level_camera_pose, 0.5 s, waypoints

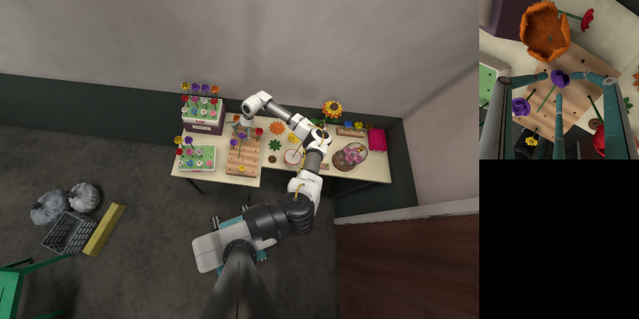R 15 1079 586, -14 99 -2, 98 14 -14, 55, tips 0 -34 199, 29 17 200, -29 17 199. Base. Camera 1177, 0 93 36, 100 0 0
R504770397486599498598514486055t500500500i500500500m500500500 B500500500

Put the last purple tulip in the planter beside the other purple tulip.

R503775397486599499598514487055
